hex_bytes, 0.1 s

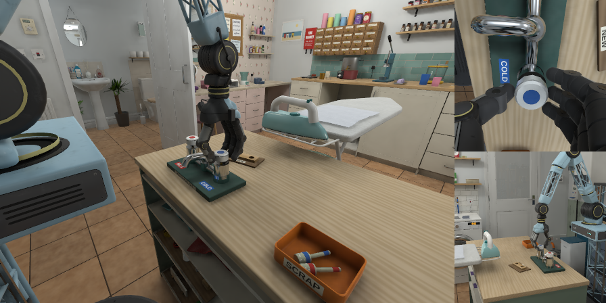R -23 272 604, 1 100 1, 79 -1 62, 47, tips 0 -35 176, 30 31 178, 0 35 179, -30 31 178. Camera 386, 0 40 92, 100 1 0

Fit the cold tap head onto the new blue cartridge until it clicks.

7FF8057E7800800800CA8800800800800800800800800800800800800
